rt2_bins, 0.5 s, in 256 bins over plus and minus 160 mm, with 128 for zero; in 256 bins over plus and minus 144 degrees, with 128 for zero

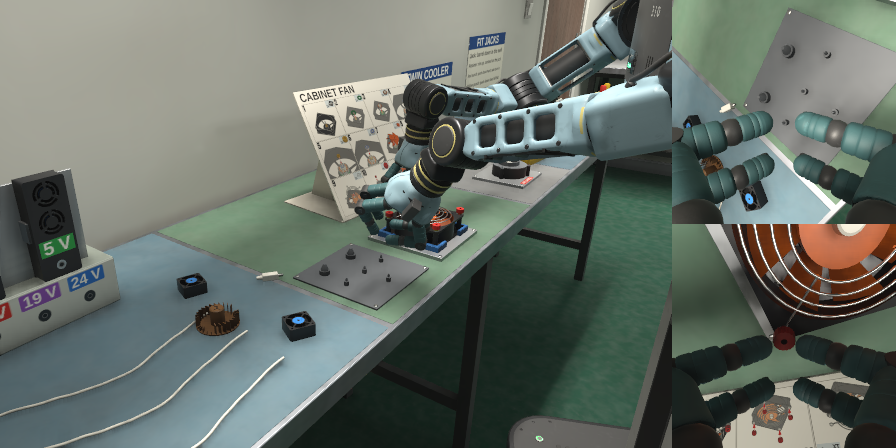R 507 -74 53, 10 -10 -99, 70 71 0, 14, tips 19 -15 109, 19 16 109, -19 14 109, -19 -15 109. L 531 235 101, 53 -31 -79, -84 -13 -52, 14, tips 19 15 108, 19 -15 109, -19 -15 109, -19 15 109. Base. Camera 428 1044 462, 19 -90 -39, -98 -21 0

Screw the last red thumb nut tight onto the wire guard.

0 129 144 128 128 128 184 222 128 128 128 128 128 128 128 128 128 128 128 128 128 128 128 128 128 128 224 128 128 128 128 128 128 128 128 128 128 128 128 128 128 128
